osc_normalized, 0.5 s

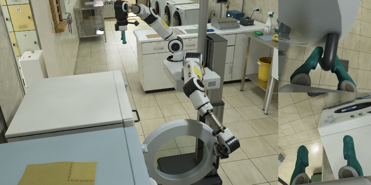R 440 19 1380, 0 0 -100, 0 100 0, 72. L 42 549 879, -2 -64 -77, -100 4 0, 7. Camera 571 1564 1798, -12 -89 -45, -99 16 -5

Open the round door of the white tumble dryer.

[0.003, 0.000, 0.000, 0.000, 0.000, 0.000, -1.00, 0.007, 0.066, -0.003, 0.007, -0.004, -0.028, 0.04]
